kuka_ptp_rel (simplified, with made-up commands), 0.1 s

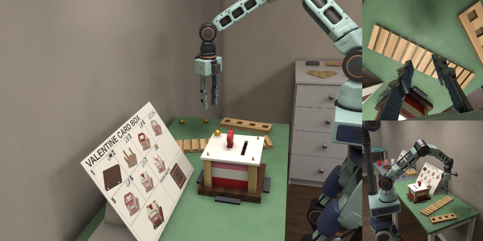R joints 25 41 40 91 -29 59 47, 566 29 1002, 0 1 -100, -39 -92 -1, 43. Torso joints 407. Base. Camera 125 1183 1464, 41 -82 -40, -90 -42 -6

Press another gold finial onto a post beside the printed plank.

PTP_REL {A1 0.72, A2 1.97, A3 -0.97, A4 -2.41, A5 -0.40, A6 0.25, A7 -2.26}
